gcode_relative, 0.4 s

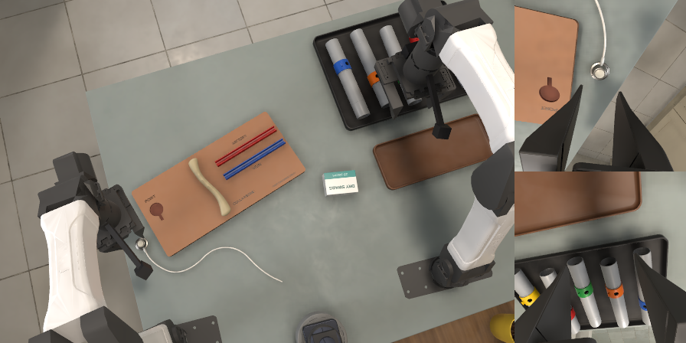R 398 -295 121, -2 -4 -100, -5 100 -4, 75. L 282 329 63, -3 -1 -100, -32 95 0, 40. Camera 163 95 933, 22 -6 -97, -24 -97 0

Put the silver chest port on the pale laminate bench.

T2 G91 G1 X2.4 Y0.4 Z40.2 A0.2 B-1.1 C0.0 S39.5
